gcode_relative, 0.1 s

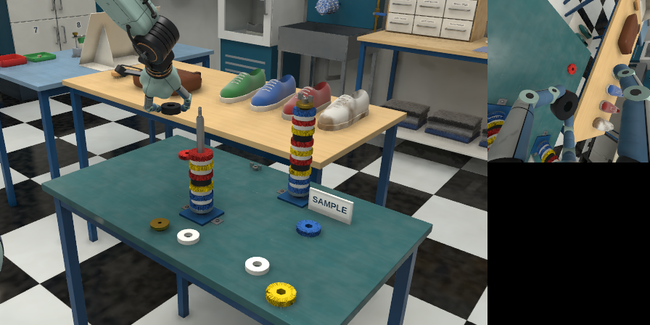R 519 -21 243, 45 49 -74, 87 -5 49, 83, tips 0 -15 146, 71 41 147, -45 27 148. Base. Camera -248 -930 612, 70 58 -41, 65 -76 2

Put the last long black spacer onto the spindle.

G91 G1 X-5.4 Y-18.5 Z13.6 A0.1 B-0.2 C-0.4 S68.4
